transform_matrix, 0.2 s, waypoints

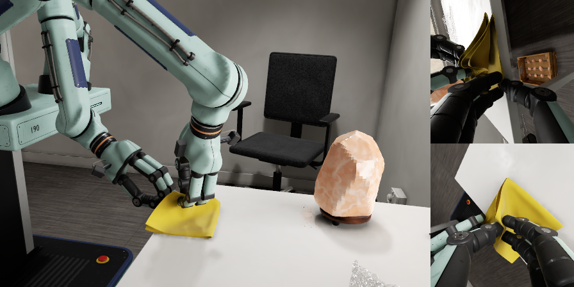R 633 -303 792, -27 32 -91, 58 -69 -42, 0, tips 0 -9 178, 15 9 179, -15 8 179. L 561 -257 747, 81 -14 -57, -56 10 -82, 0, tips 0 8 178, 15 -9 180, -15 -8 179. Camera 836 -1018 1138, -19 93 -30, 98 21 2
right matrix: 0.765 0.584 -0.273 0.633 0.644 -0.693 0.324 -0.303 0.000 -0.423 -0.906 0.792; gripper: 0.000; thumb: 0.000 -0.009 0.178; index: 0.015 0.009 0.179; middle: -0.015 0.008 0.179
left matrix: -0.176 -0.562 0.808 0.561 -0.984 0.104 -0.143 -0.257 -0.003 -0.820 -0.572 0.747; gripper: 0.000; thumb: 0.000 0.008 0.178; index: 0.015 -0.009 0.180; middle: -0.015 -0.008 0.179

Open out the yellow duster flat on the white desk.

right matrix: 0.765 0.584 -0.273 0.633 0.645 -0.693 0.324 -0.302 0.000 -0.423 -0.906 0.793; thumb: 0.000 0.004 0.172; index: 0.015 -0.001 0.174; middle: -0.015 -0.002 0.175
left thumb: 0.000 -0.006 0.172; index: 0.015 0.003 0.175; middle: -0.015 0.002 0.175
